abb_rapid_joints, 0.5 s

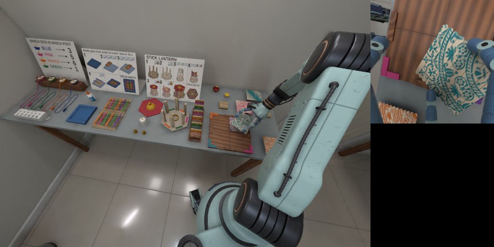R joints 44 38 99 25 63 -20, 342 -248 106, -5 47 -88, 74 -58 -35, 117, tips 0 -73 146, 56 30 148, -56 30 148. Torso joints 287. Base. Camera 40 193 725, 53 -13 -84, -24 -97 0
MoveAbsJ [44.5,38.4,99.0,25.3,63.1,-20.1], vmax, fine, tool0;
g_MoveTo 117.1;
Set_thumb [0.0,-73.3,146.5];
Set_index [55.6,29.8,148.2];
Set_middle [-55.8,29.7,148.5];
Set_torso [287.1];
Set_base [0.0,0.0,0.0];

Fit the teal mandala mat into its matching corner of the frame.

MoveAbsJ [42.7,33.1,118.5,47.7,53.4,2.5], vmax, fine, tool0;
g_MoveTo 102.2;
Set_index [42.8,26.9,148.9];
Set_middle [-43.1,27.8,149.4];
Set_base [0.0,0.1,0.0];
